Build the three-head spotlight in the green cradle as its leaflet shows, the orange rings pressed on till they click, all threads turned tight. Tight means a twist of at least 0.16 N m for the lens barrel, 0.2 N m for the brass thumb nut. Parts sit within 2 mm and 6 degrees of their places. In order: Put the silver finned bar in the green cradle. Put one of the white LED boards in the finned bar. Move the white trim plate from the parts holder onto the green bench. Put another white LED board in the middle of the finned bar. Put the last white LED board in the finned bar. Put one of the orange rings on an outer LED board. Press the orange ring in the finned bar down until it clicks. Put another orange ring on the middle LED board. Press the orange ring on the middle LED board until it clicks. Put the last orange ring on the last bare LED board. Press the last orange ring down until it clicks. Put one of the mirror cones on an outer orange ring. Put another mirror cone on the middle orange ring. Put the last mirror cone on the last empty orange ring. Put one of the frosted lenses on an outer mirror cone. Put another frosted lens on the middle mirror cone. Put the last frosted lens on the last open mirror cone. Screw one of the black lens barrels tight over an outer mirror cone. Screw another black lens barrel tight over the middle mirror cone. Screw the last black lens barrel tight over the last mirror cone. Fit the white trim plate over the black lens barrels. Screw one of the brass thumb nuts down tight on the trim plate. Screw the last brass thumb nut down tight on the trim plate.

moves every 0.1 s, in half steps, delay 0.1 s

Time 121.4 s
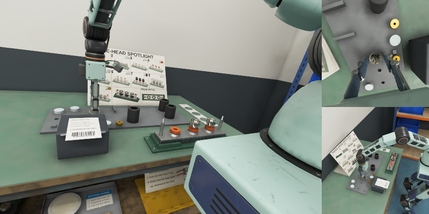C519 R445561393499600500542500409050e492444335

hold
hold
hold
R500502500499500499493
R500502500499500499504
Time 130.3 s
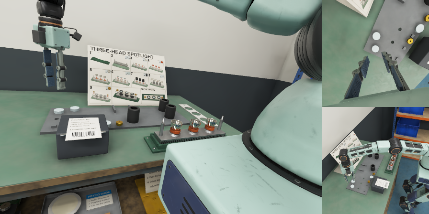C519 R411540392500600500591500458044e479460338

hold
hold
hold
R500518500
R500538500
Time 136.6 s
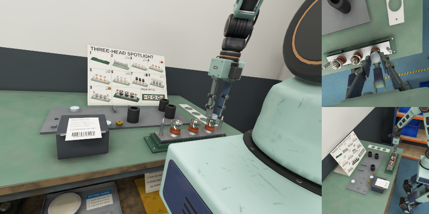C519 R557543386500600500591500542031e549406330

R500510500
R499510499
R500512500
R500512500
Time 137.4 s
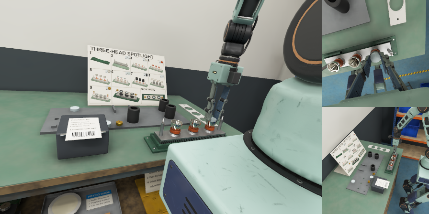C519 R557547387499600500591500542031e550407333

hold
hold
hold
R500500500500500500510
hold
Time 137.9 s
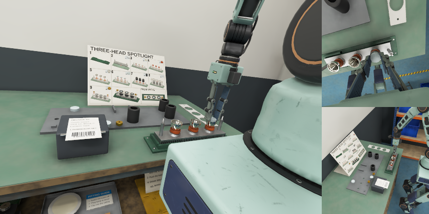C519 R557547387499600500591501542031e550407333

hold
hold
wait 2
R497478500
R489458502
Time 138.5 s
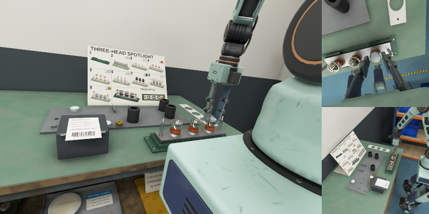C519 R557547387499600500591501542041e550407333

R453464508
R414482513
R387494516499498499500
R382498516
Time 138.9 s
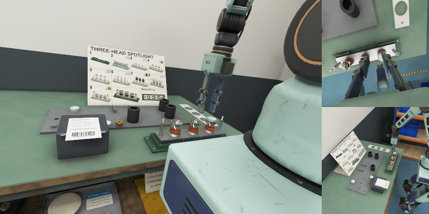C519 R550540388499600500591501542041e546405328

R379502516
R375502517
R376500515
R375500517
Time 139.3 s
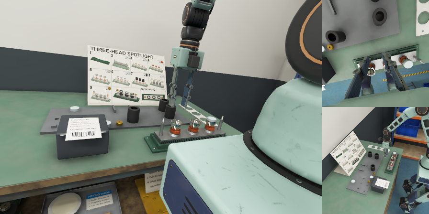C519 R520540391500600500590500543041e536408331

R377502517
R377502517501500501503
R377500517
R377500517
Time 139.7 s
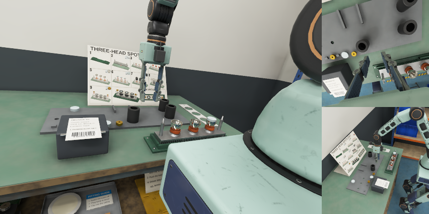C519 R492540395500600500590500543043e524414335

R377502517
R377502517
R376500515
R377500517
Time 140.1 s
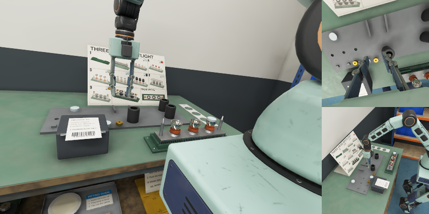C519 R469540397500600499590500543044e510423339

R377502517
R377504517500500500500
R382512516
R395524515
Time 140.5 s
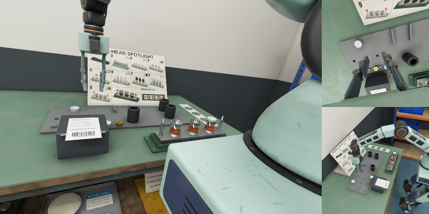C519 R438540401501600499590500543044e495440344

R429548511
R463568507
R487566504503500503500
R497554503
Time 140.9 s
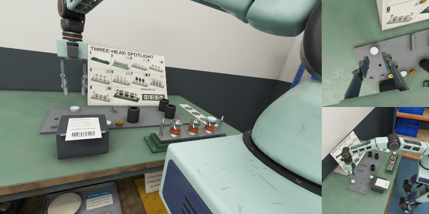C519 R422550403502600499590499543044e485461347

R501530501
hold
hold
hold
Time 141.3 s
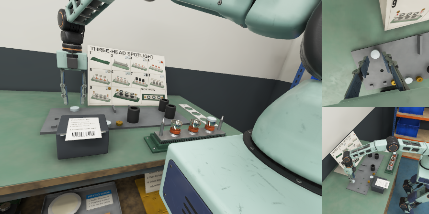C519 R421557403501600500590500543044e485463347

hold
R500514503
R498526504
R500532503
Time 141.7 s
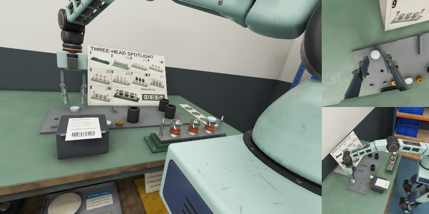C519 R421558403500600500590500543044e485464348

R500526500
R500514500
R500506500
hold
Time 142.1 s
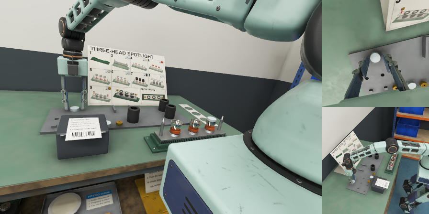C519 R421563403500600500590500543044e484467348

R500500500500500500482
hold
hold
hold
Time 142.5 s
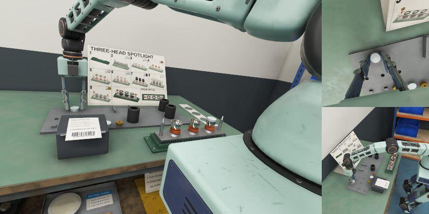C519 R421563403500600500590500543033e484467348

hold
hold
R500476500500500500494
R500448500
R500418500
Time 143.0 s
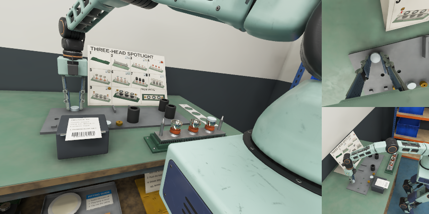C519 R421563403500600500590500543031e484466348

R506404497500500500500
R533412492
R567432485
R597462479
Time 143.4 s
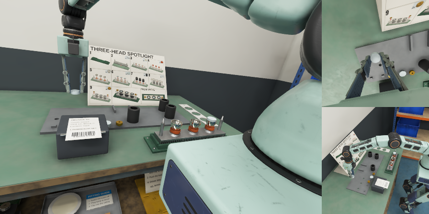C519 R424543403500600500590500543031e488453346

R616486476
R624500473
R625500470
R623500472
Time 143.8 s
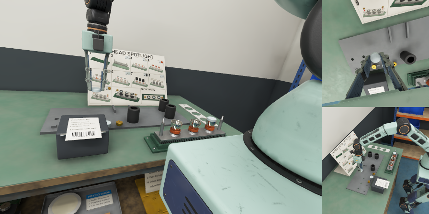C519 R444538399499600501590501543031e502429340

R624500473
R624500473
R623500472
R623500472
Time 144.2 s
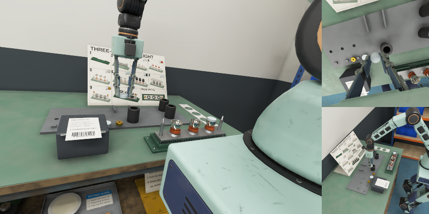C519 R475538392499600501590500543031e517416334

R622500473
R622500473
R622500473
R622500473
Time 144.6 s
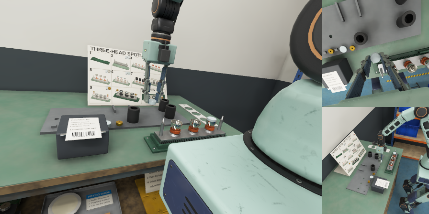C519 R502538387499600501590500543031e530408329

R622500473
R617500474499500499500
R607502475
R573514485
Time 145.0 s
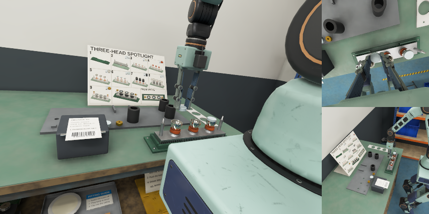C519 R526538382499600501590500543031e542404323

R534524493499500499500
R510518499
hold
R500500500
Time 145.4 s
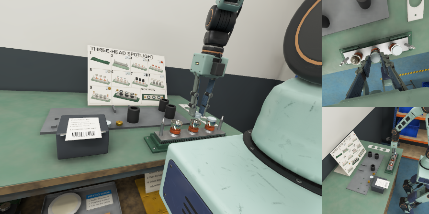C519 R540542379500600500590500543031e544404324

R500500500
hold
R500504500
R500510500
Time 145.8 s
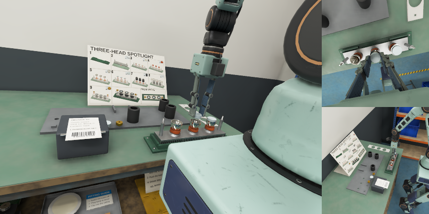C519 R540542379500600500590500543031e544404324

R499512499
R499512499
R500512497
R500512500
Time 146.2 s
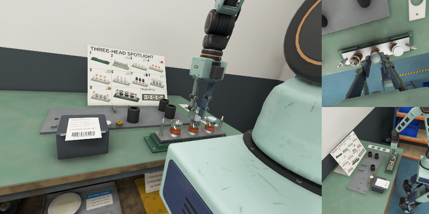C519 R540545379500600500590500543031e544405326

R500510500
R500510500
R500510500
R500512500
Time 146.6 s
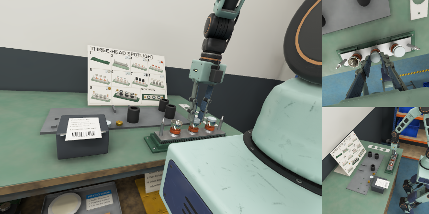C519 R540547379500600500590500543031e543405328

R500500500
hold
hold
hold
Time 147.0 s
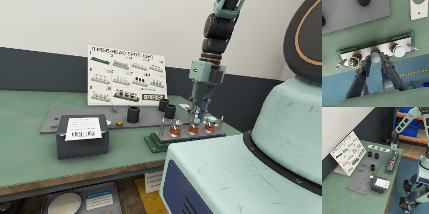C519 R540547379500600500590500543031e543405328

hold
hold
R500500500500500500510
hold
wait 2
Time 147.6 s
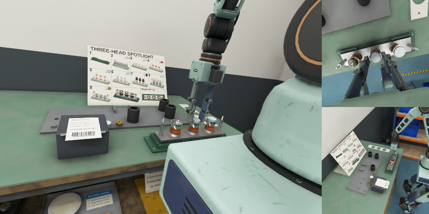C519 R540547379500600500590500543041e543405328

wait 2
R499480501
R490460501500504500500
R456462502500518500500
R419478503500532500500
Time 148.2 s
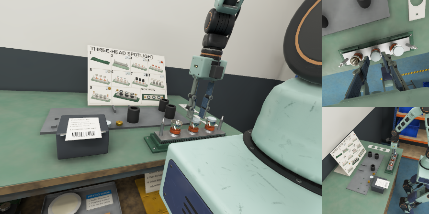C519 R539543379500600500591500542041e544404324

R394492505499540499500
R384500503500544500500
R379502504500546500500
R378500506501548501503
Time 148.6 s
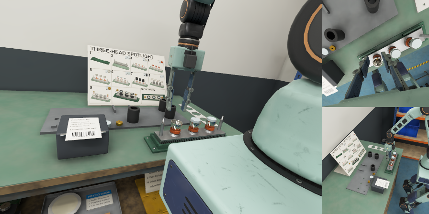C519 R517540379501600500599499515041e536405323

R381500506501548501500
R378500506501548501500
R379500504500548503500
R379502504500546503500
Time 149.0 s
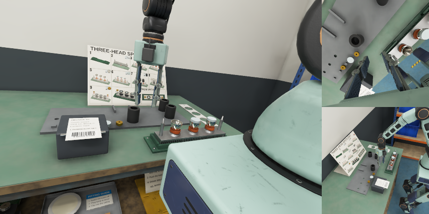C519 R491540380501600500598499479044e522409325

R388512505501544501500
R401526504501540501500
R432548502501526501500
R466566501501512501500
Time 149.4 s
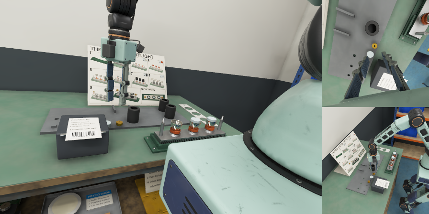C519 R466542380501600500585499448044e507417326

R490566501
R499552501500502503500
R503528500
R503508500
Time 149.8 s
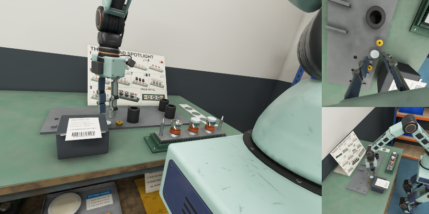C519 R461556380501600499582499443044e500425331

hold
hold
R496514501
R496526501
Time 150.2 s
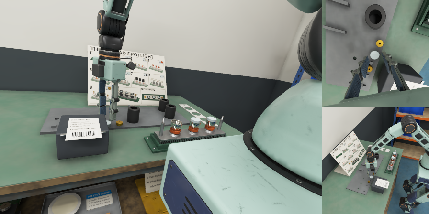C519 R461557380500600500582500443044e500425331

R496530501
R499526501
R500516500
hold
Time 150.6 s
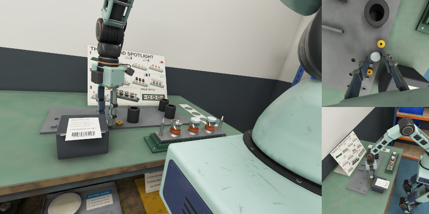C519 R461562381500600499582499443044e497429333

hold
R500500500500500500482
hold
hold
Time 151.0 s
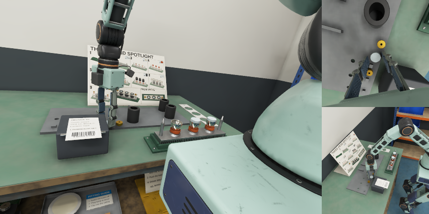C519 R461563381500600499582500443043e497429333

hold
hold
hold
R500476500500500500494
R500450500
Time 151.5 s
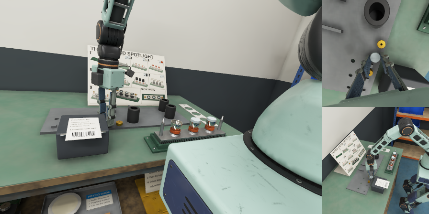C519 R461563381500600499582500443031e497429333

R500422500
R506408497500496500500
R530412494500484500500
R560430489500472500500
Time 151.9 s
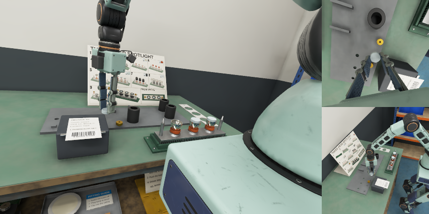C519 R461548380499600500583500444031e503421328

R591462484499458499500
R613488481499446499500
R620500480499440499500
R619500479499440499500
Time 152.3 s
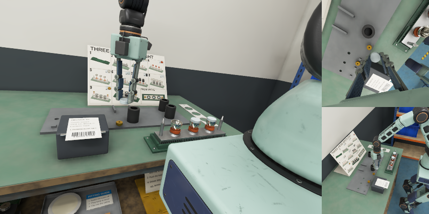C519 R480538378499600501596501472031e519410323

R620500477499442499500
R619500479499442499500
R617502480500442497500
R606504482500448497500
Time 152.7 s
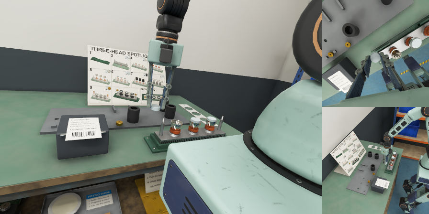C519 R506538373499600500599501516031e534404320

R567516488499466499500
R530526494497484497500
R509520498
hold
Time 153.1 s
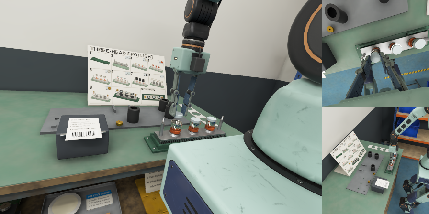C519 R522541371499600500591501542031e540403319

hold
hold
hold
R499504501
R499510501
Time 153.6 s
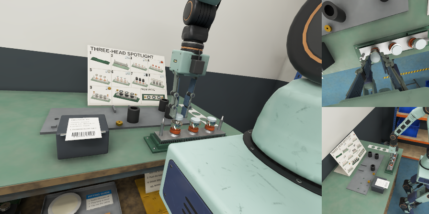C519 R522542370500600499591500542031e539403320

R499512501
R500512500501500501500
R500510500
R500510500
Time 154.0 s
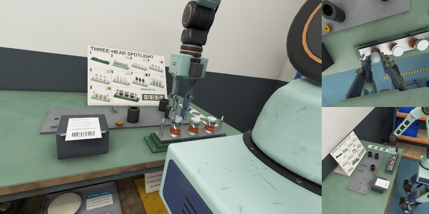C519 R522545371500600500591500542031e538404322

R500512500
R501512501
R501510501
R500500500
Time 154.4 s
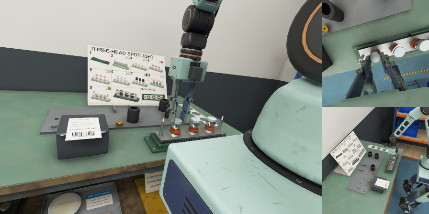C519 R522547371500600500591500542031e538404323

hold
hold
hold
hold
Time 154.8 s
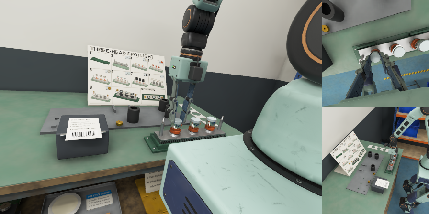C519 R522547371500600500591500542031e538404323

hold
R500500500500500500510
hold
hold
hold
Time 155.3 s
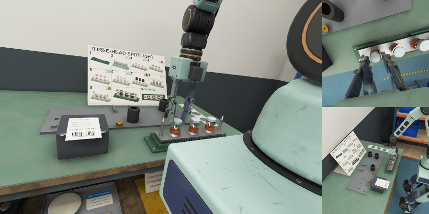C519 R522547371500600500591500542041e538404323

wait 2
R499480501500498500500
R494462505500492500503
R475464517500474500500
R455480530499456499506
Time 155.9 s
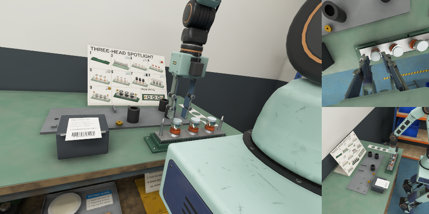C519 R522544371499600500590500544041e539403320

R443494541499444499500
R439498542500440500503
R439500542501438501500
R439500542501438501503
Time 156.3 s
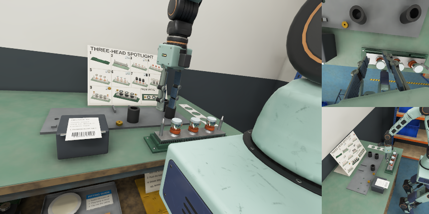C519 R510540379500600500565500576050e536405325

R439502542500438500500
R437502541500440500503
R440500541501440501500
R440500541501440501503
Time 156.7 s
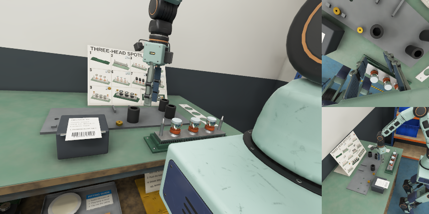C519 R498540387501600499529500596055e531411334

R441506540500442500500
R446514536500446500500
R466526522501466501500
R487532509501486501500
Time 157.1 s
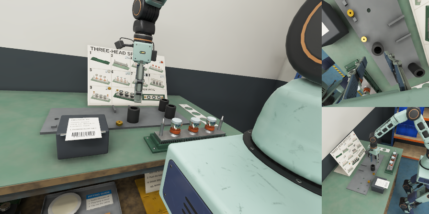C519 R484541396501600499479501598059e527417343

R497522503
hold
hold
hold
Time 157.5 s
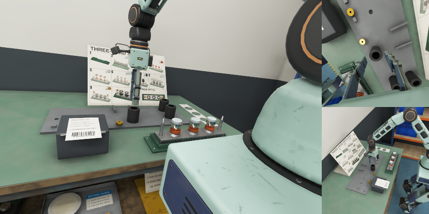C519 R482546398501600500473501596059e525420346

R503518503
R505536506
R506544503
R501538501501500501500
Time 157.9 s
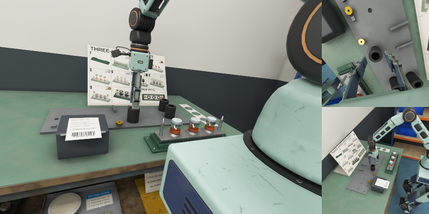C519 R482550398501600500473500596059e525422348

R499522499
hold
hold
R500500500500500500480
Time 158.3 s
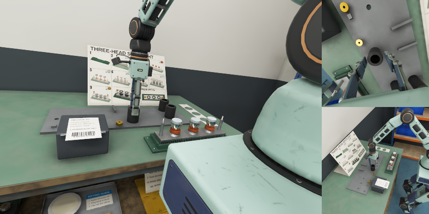C519 R482555398500600500473500596059e524424350

hold
hold
hold
hold
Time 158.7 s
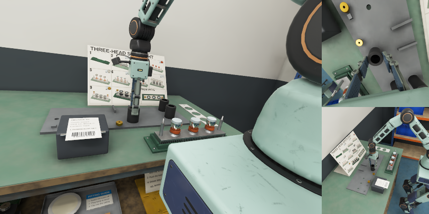C519 R482555398500600500474500596047e524424350

hold
R500500500500500500492
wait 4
R500478500
R500452500
R501424499
